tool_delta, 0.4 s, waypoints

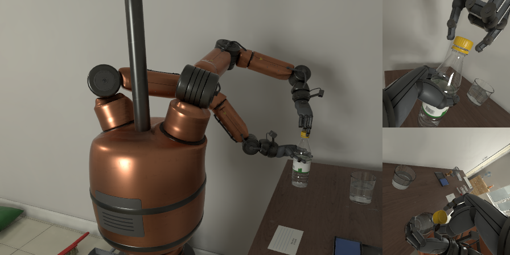R 416 398 1193, 1 100 0, -10 0 -99, 24, tips 12 14 105, 13 65 106, 5 36 59, -8 34 52. L 420 504 1181, 70 34 -63, -67 1 -74, 41, tips 13 -16 104, 18 -69 105, 3 -69 105, -10 -73 102. Camera 617, -1 30 95, 100 3 0

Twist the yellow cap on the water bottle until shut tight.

R500500492499499476521t500482500i500518500m500500503r500499503 L500500500500500500486t500477494i500506500m500514497r500505500
